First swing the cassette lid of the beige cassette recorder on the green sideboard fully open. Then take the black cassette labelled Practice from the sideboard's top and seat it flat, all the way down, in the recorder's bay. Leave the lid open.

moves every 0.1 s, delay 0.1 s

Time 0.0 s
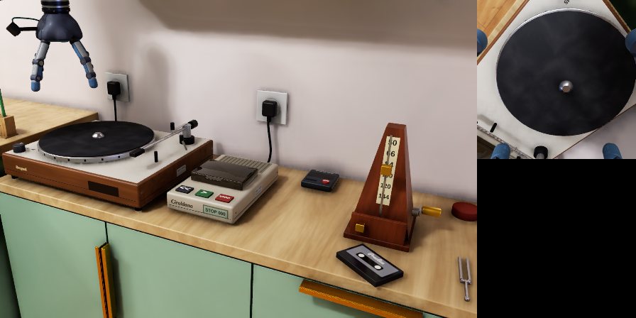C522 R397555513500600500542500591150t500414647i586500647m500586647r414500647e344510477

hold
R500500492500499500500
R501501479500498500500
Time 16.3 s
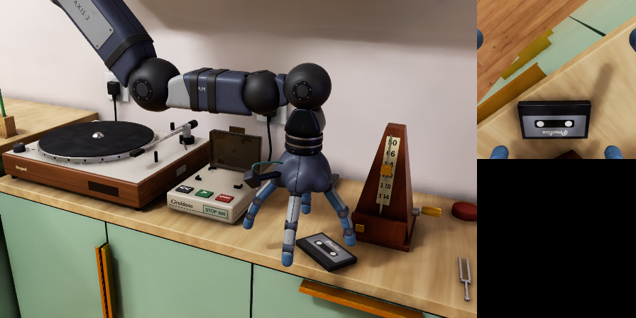C522 R528600418500600500528500596150t500411645i588500645m500589645r411500645e465542443

hold
hold
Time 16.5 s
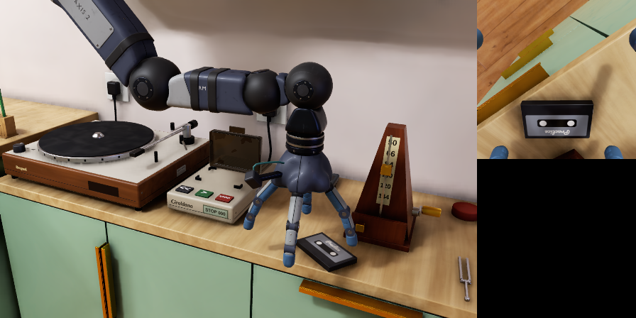C522 R528600418500600500528500596150t500411645i588500645m500589645r411500645e466542442

R500509500
R500518499
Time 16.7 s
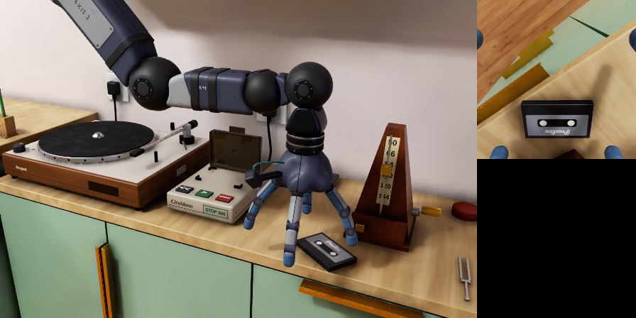C522 R528600418500600500528500596150t500411645i588500645m500589645r411500645e466542442

R500521499
R501520499t500503502i497500501m500498501r501500501
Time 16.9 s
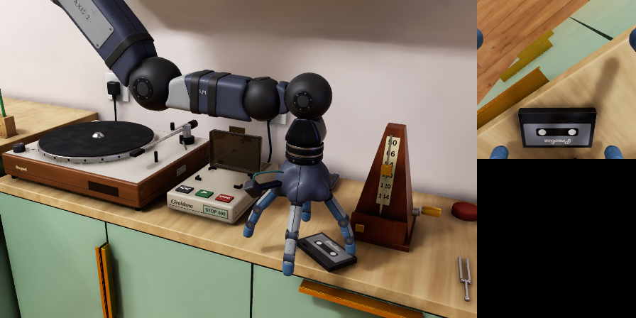C522 R528605418500600500528500596150t500411645i588500645m500589645r411500645e465542442

R500518500t500506501i494500501m500495501r505500501
R500514500t500509501i491500501m500491501r508500501
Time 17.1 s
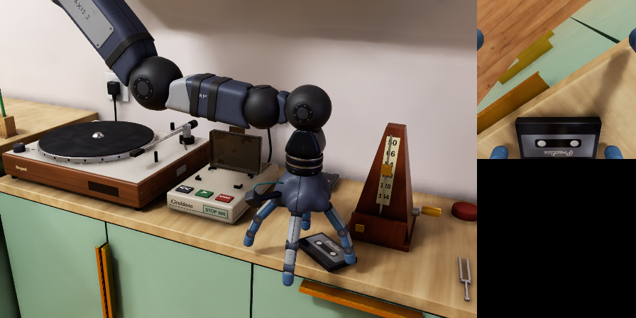C522 R528609418500600500528500596150t500413646i587500646m500588646r411500645e466542442

R500508500t500511501i489500501m500490501r511500501
Rt500509500i489500500m500489500r511500500
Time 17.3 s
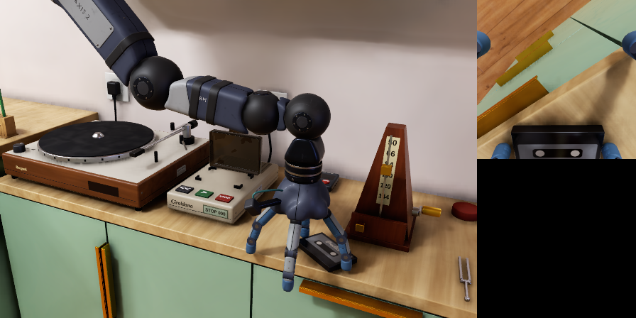C522 R528612418500600500528500596147t500419646i581500647m500582646r418500646e466542441

Rt500507500i496500500m500499500r501500500
R500500500t500499500i496500500m499502501
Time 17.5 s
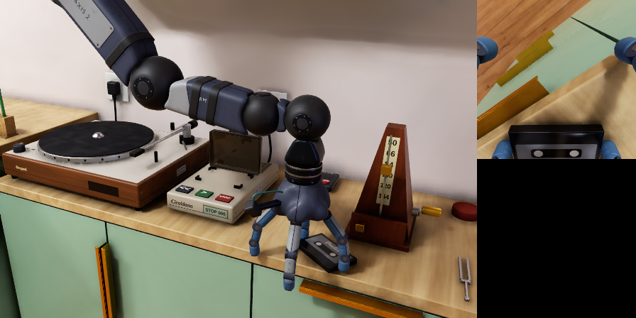C522 R528612418500600500528500596137t500425647i574500647m502578646r422498646e466541441

Rt500499500m498502501r498502501
Rt500501500
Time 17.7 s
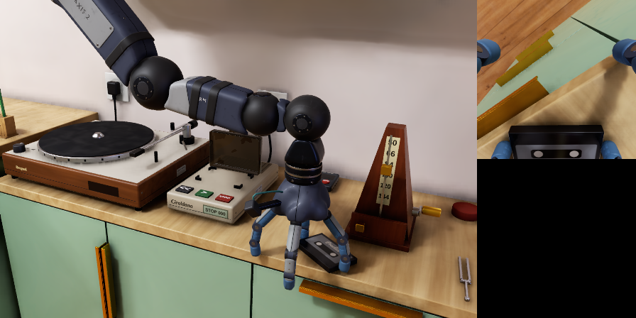C522 R528612418500600500528500596137t500426647i574500647m501580646r420499646e466542441

Rm499500500
Rt500501500i497500500m500496501r505500501
Rt500502501i493500501m500492502r509500502
hold
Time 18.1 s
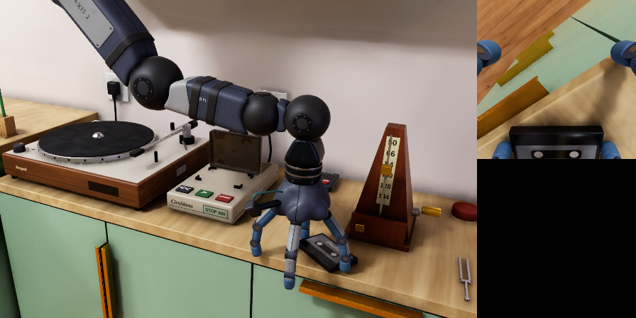C522 R528612418500600500528500596138t500427647i572500647m500581647r420500647e466542441

Rt500502501i495500501m499493502r508501502
hold
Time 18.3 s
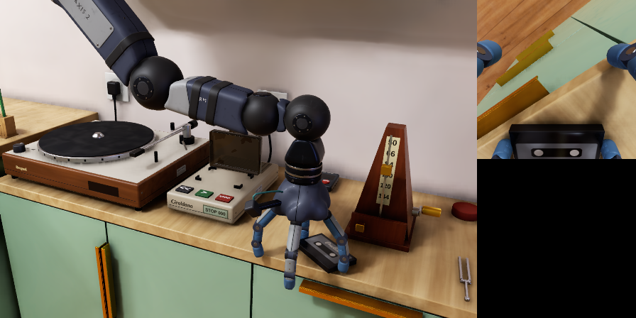C522 R528612418500600500528500596135t500427647i568500647m501579647r422498647e466542441

Rt500501500r506502501
R500500500
R500497500
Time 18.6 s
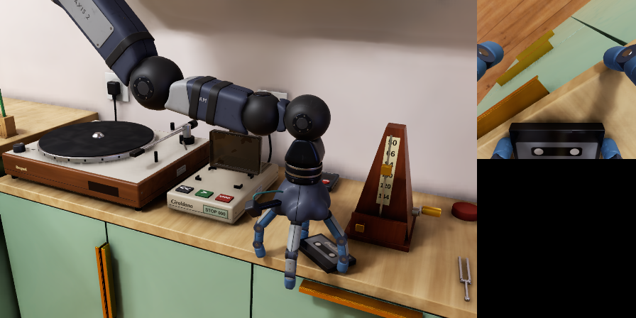C522 R528612417500600500528500596133t500429648i565500648m502578648r424498647e466542441

R499493500
R499487500
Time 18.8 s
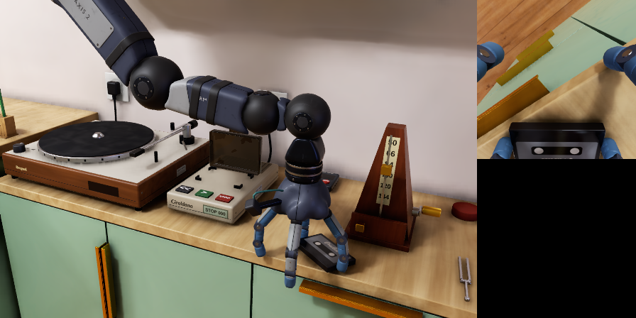C522 R528611418500600500528500596132t500430648i565500648m503578648r425497647e466541441

R500483500
R501488500
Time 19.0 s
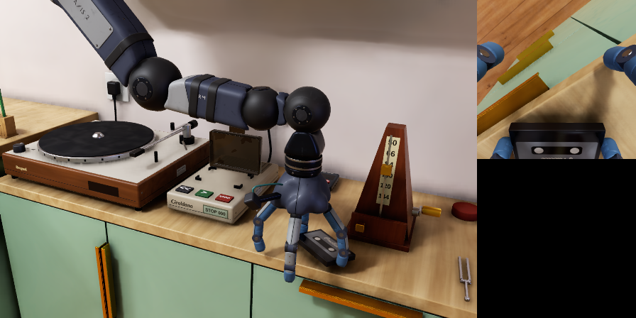C522 R528608417500600500528500596132t500430648i565500648m503577648r425497647e465542442

R500496500500499500500
hold
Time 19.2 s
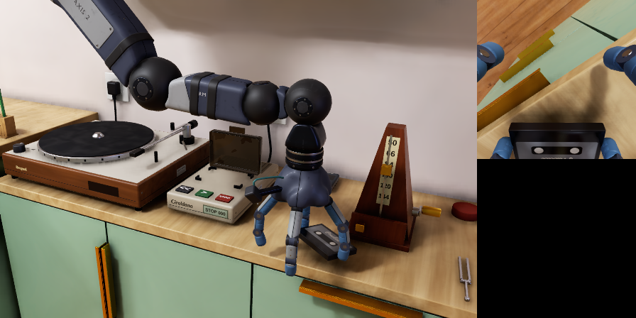C522 R528606417500600500528500596132t500430648i565500648m503577648r425497647e465542442

hold
hold
R500498500
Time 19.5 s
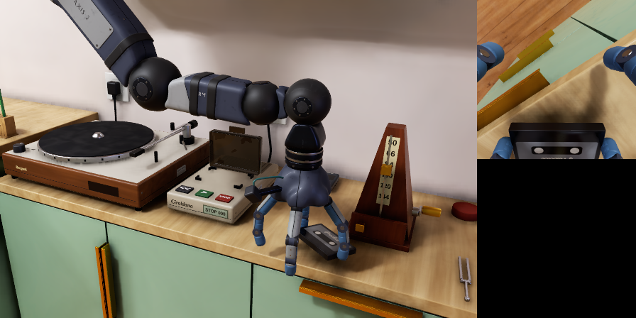C522 R528606418500600500527500596132t500430648i565500648m503577648r425497647e465542442

R500491500e500491500
R501483500e500482500
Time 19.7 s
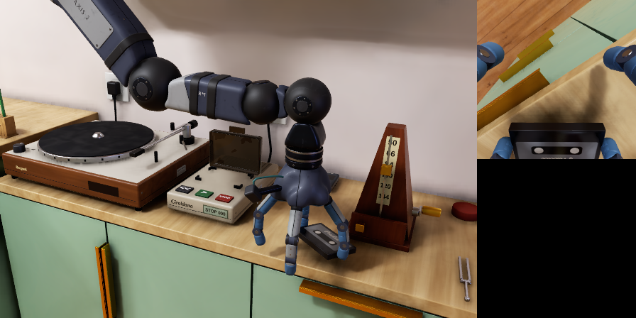C522 R528605418500600500527500596132t500430648i565500648m503577648r425497647e465542442

R501479500e500478500
R500480500e500479500
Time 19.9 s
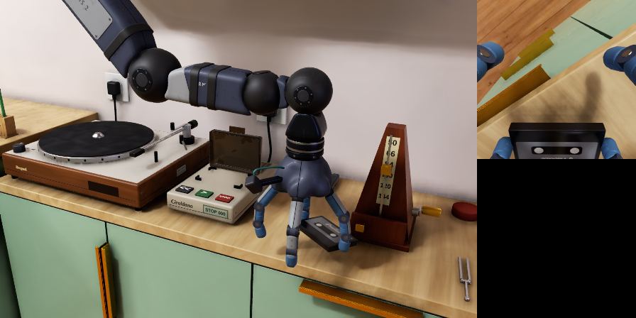C522 R528601417500600500527500596132t500430648i565500648m503577648r425497647e465538442

R500485500e500484500
Re500492500
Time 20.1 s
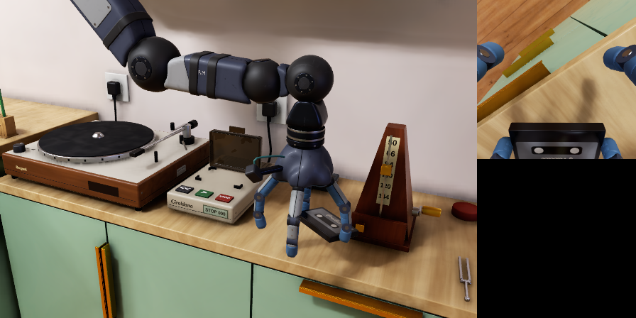C522 R528596417500600500527500596132t500430648i565500648m503577648r425497647e465533442

hold
hold
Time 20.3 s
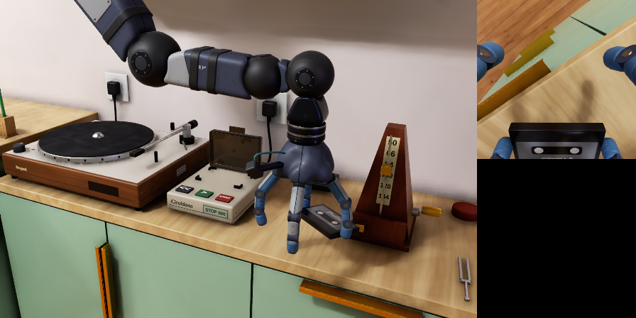C522 R528595418500600500527500596132t500430648i565500648m503577648r425497647e465531442

hold
hold
R493495509500497500500
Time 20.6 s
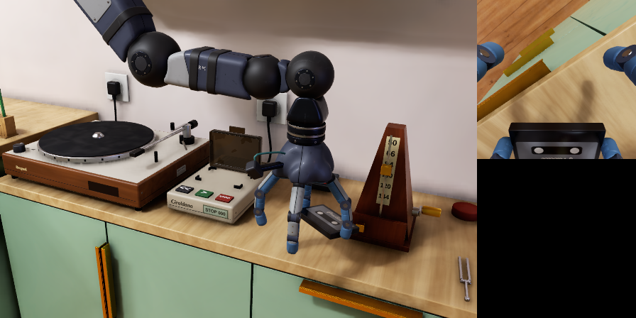C522 R528595417500600500527500596132t500430648i565500648m503577648r425497647e465531442

R485492520500493500500
R477495531500489500500
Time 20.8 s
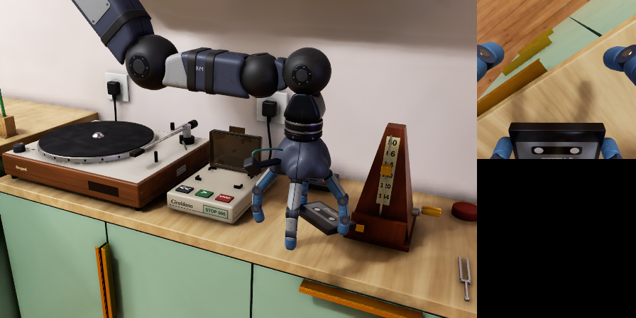C522 R526594420500600500524500597132t500430648i565500648m503577648r425497647e464533443

R472498536500487500500
R469500540500486500500
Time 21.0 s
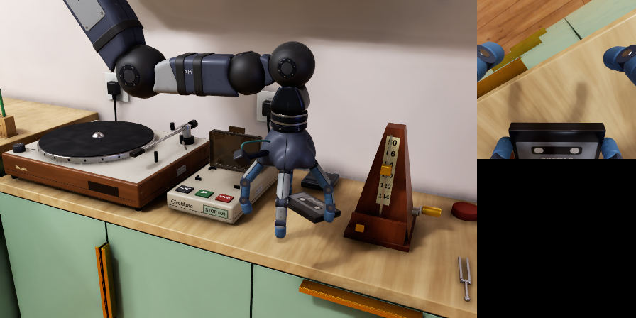C522 R520593427500600500515500599132t500430648i565500648m503577648r425497647e459538447

R469500541500485501500
R470500540501485501500
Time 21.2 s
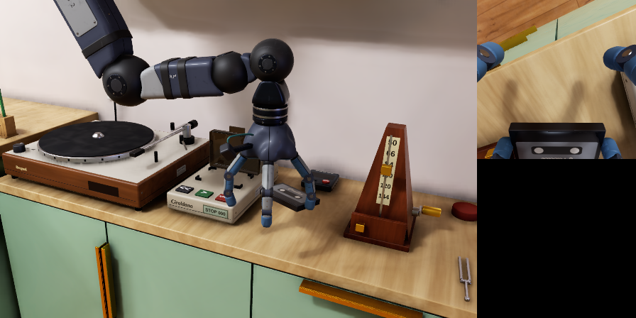C522 R513593436501600499504501600132t500430648i565500648m503577648r425497647e451543452

R471500540501485500500
R470500540499485500500
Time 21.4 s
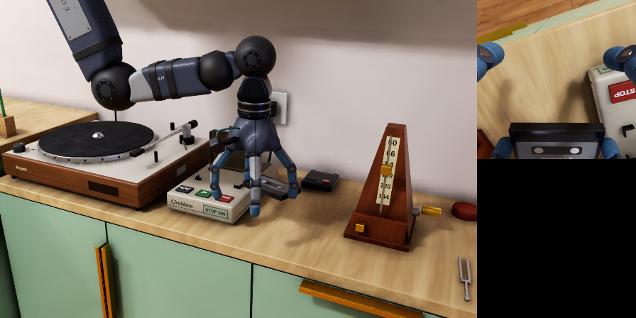C522 R506593445500600500492500600132t500430648i565500648m503577648r425497647e444546456

R470500540498485499500
R471501540498487499500
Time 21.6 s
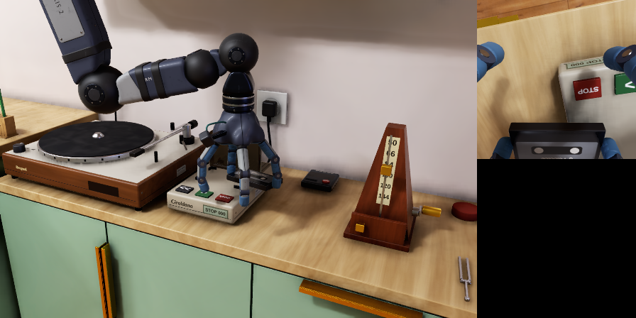C522 R499593454501600498481502598132t500430648i565500648m503577648r425497647e437549459

R473503538498489500500
R480505531498492501500
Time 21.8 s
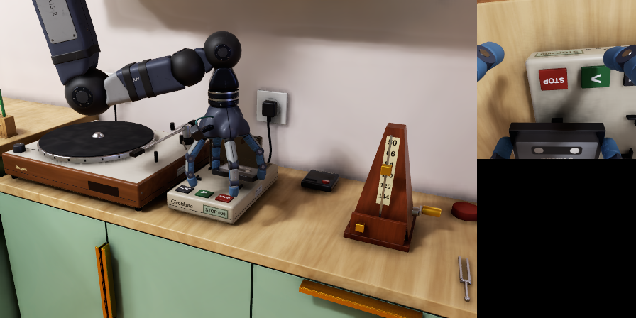C522 R493593462502600496471505596132t500430648i565500648m503577648r425497647e429550462

R487506523499496502500
R494504512
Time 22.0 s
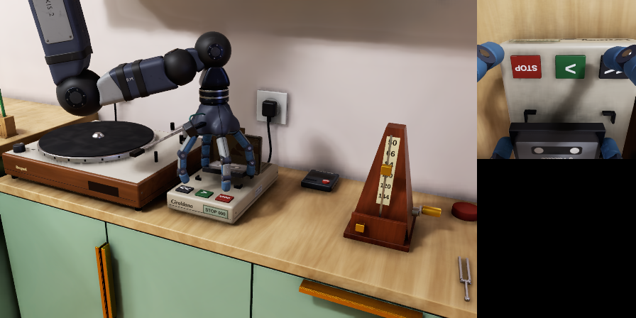C522 R489594468502600494466506594132t500430648i565500648m503577648r425497647e425551463

R499502504500500501500
hold
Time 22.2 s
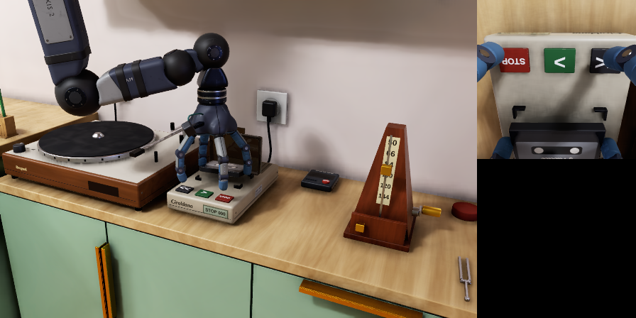C522 R487595470501600494466506594132t500430648i565500648m503577648r425497647e424551463

hold
hold
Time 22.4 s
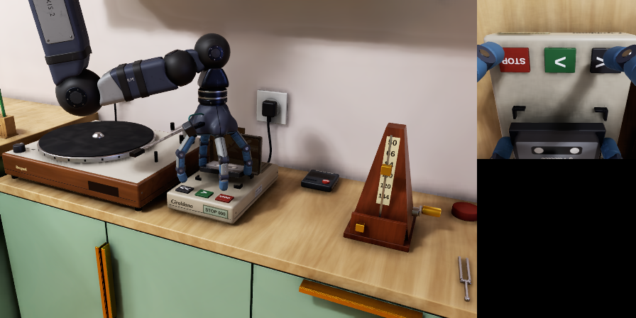C522 R488595470500600494466506594132t500430648i565500648m503577648r425497647e424551463

hold
R500502500500499501500
R501504500500499502500
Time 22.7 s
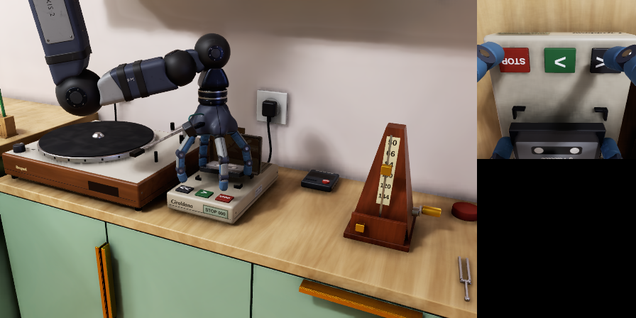C522 R488595470500600494465506594132t500430648i565500648m503577648r425497647e424551463

R501505501500499502500
R501506501500500502500
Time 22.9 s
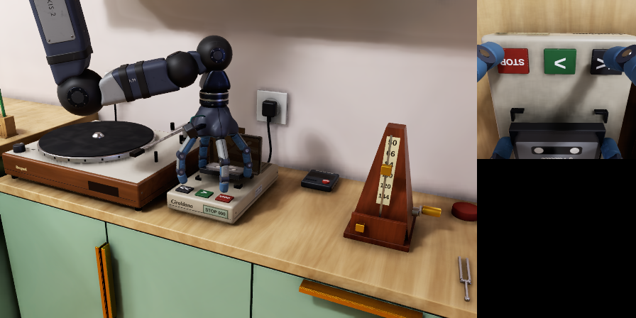C522 R488596470499600494465505593132t500430648i565500648m503577648r425497647e425551463

R500507500
R500506500
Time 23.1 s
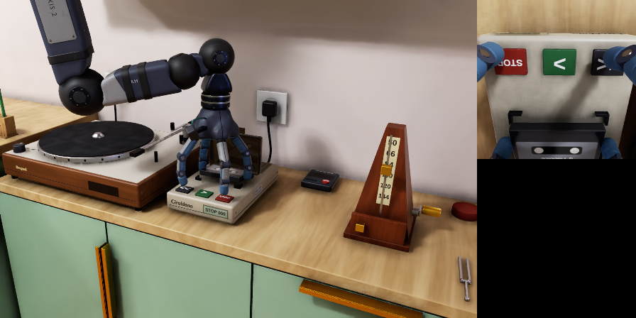C522 R488598471497600494465505593132t500430648i565500648m503577648r425497647e426551463

R499505500
R500503500
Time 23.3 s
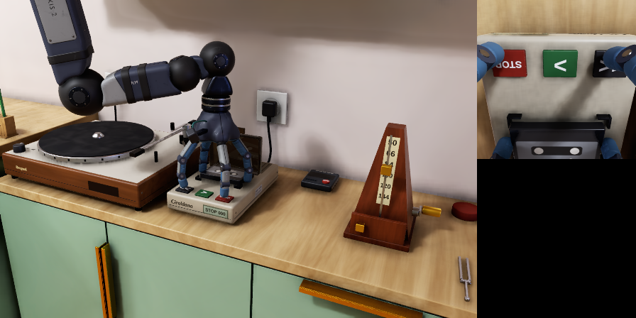C522 R488599471497600494465505593132t500430648i565500648m503577648r425497647e426551463

hold
hold
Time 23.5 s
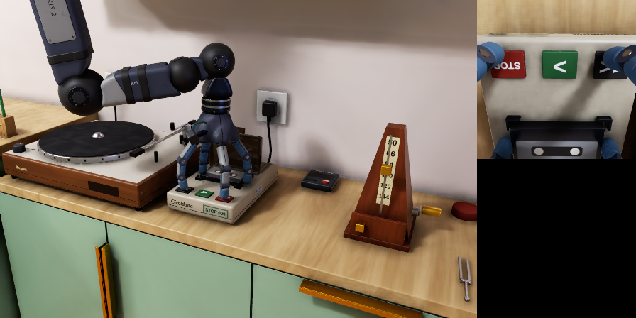C522 R488600471497600494465505593132t500430648i565500648m503577648r425497647e425551463

R499500499m497495501
R499500498t500495500i506500500m497499501r500503501
R499500498t500488499i517500499m497507499r491503499
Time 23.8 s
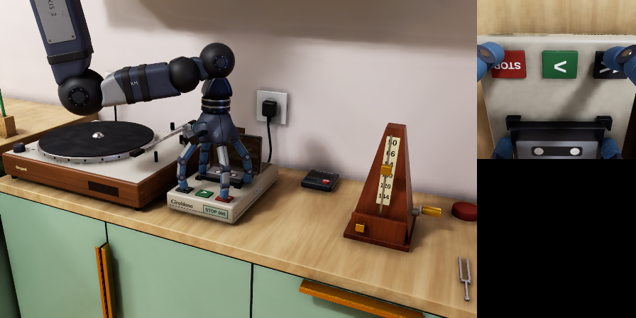C522 R488600470497600494465505593132t500430648i565500648m503577648r425497647e425551463

R499500498t500482497i523500497m497512497r486503497
R499500498i519500496m498511496r487502496
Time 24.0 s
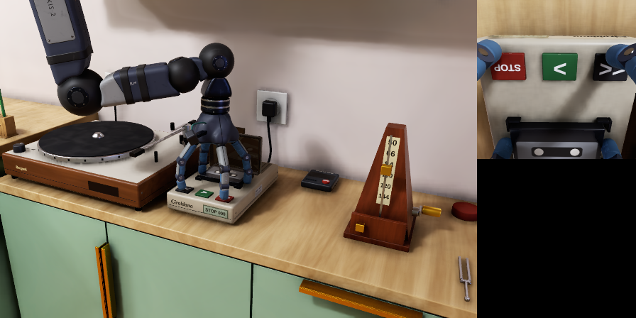C522 R488600470497600494465505593139t500425648i571500648m502580648r422498648e425551463

Rt500492498
R500500499t500496499m500503499r497500499
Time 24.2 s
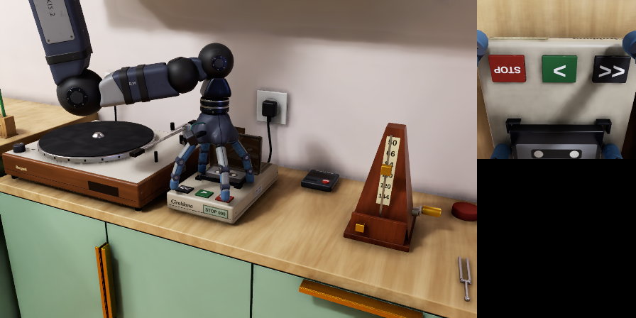C522 R487600470497600494465505593150t500413646i586500646m500587646r413500645e425551463

R500499499
R499491499500500498500t500500499
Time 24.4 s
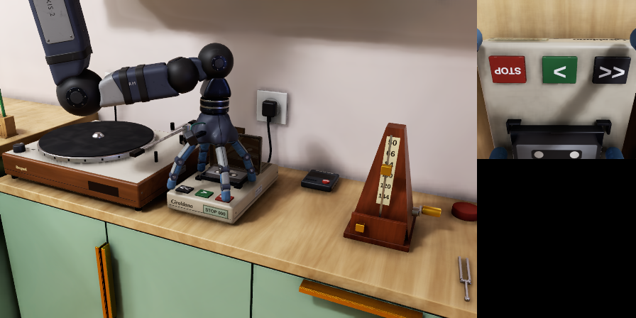C522 R487600469497600494465505593150t500410645i589500645m500590644r410500644e425551463

R498483498501500496500t500501500
R494479492501500493500
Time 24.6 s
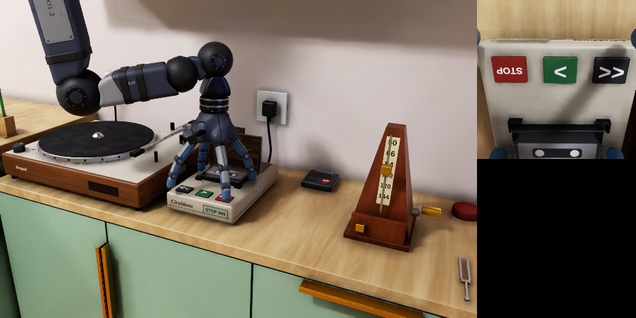C522 R487598469498600494465505593150t500409644i589500644m500591644r410500644e424551463

R491478484502500491500
R486479476502499491500
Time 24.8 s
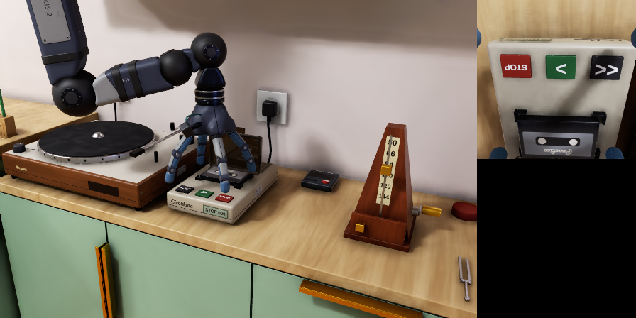C522 R487593468504600495465506593150t500410644i589500644m500590644r410500644e421551463

R486481471501499492500
R488486475500500494500
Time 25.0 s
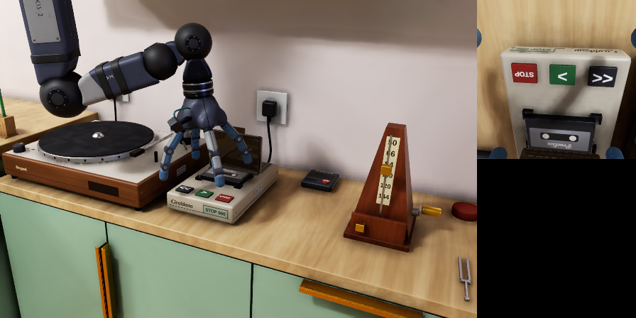C522 R484588463511599497465506593150t500410644i589500644m500590644r410500644e415552462

R492490483500500496500
R496495491
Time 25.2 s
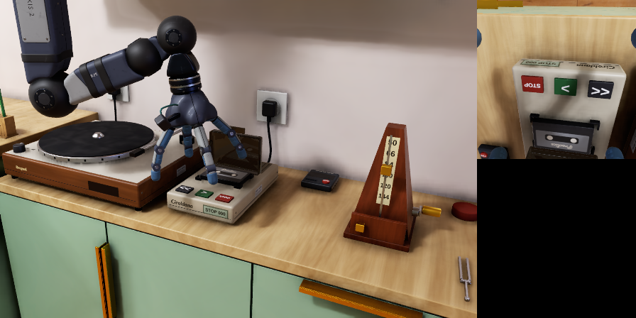C522 R481585457516599498465508593150t500410644i590500644m500590644r410500644e411552462

hold
hold
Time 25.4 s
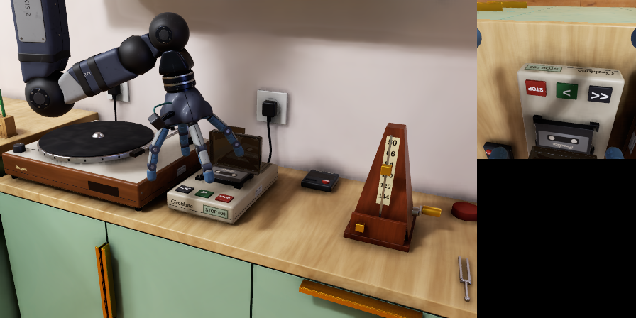C522 R480584454517598498465508593150t500410644i590500644m500590644r410500644e410552462

hold
hold
